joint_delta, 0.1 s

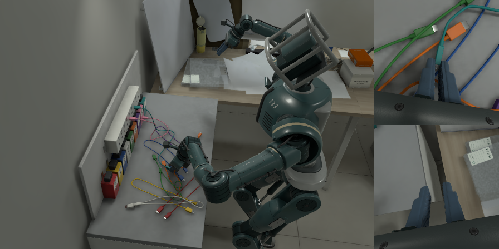R joints 100 112 -78 115 94 -75 3, 352 -528 260, 57 0 -82, 0 -100 0, 19. L joints 80 38 -102 107 55 -60 59, 495 105 19, 39 -16 -91, -36 -93 1, 7. Torso joints 383. Base. Camera 313 1136 1175, 9 -75 -65, -99 -13 2

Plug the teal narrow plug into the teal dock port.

L508504505509508491499493
